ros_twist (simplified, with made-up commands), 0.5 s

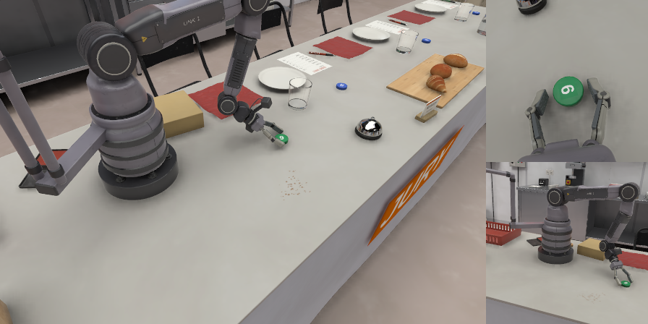R 363 224 15, 81 11 -57, 13 -99 1, 59. Camera 380 -555 590, -13 74 -66, 98 18 1

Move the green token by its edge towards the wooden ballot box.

twist: {linear: {x: 0.003, y: 0.001, z: -0.002}, angular: {x: 0.01, y: 0.01, z: 0.00}}
gripper: {position: 0.033}
